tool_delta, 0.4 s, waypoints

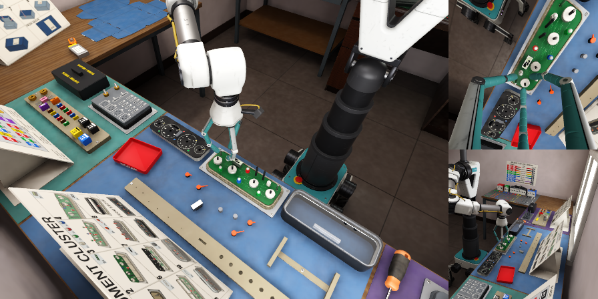R 5 609 474, 0 100 0, -61 0 -79, 33, tips 0 -22 199, 20 12 199, -21 12 199. Base. Camera 684, 0 79 62, 100 0 0

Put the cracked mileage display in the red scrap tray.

R540494528500500500487t500503500i497498500m503498500 B500500500
